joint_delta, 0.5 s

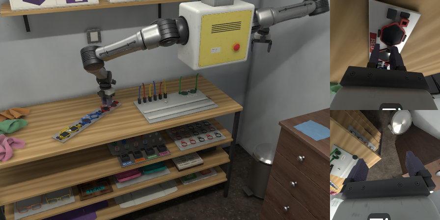R joints 53 111 -79 129 85 -64 56, 241 -520 306, 0 0 -100, -57 -82 0, 94. L joints 52 61 -94 85 72 -52 -25, 432 448 43, 0 0 -100, -83 -56 0, 27. Torso joints 498. Base. Camera -1198 810 959, 78 -36 -51, -42 -91 0

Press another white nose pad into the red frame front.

R500500500500501500499500 L494490500484501507495500 B500500500
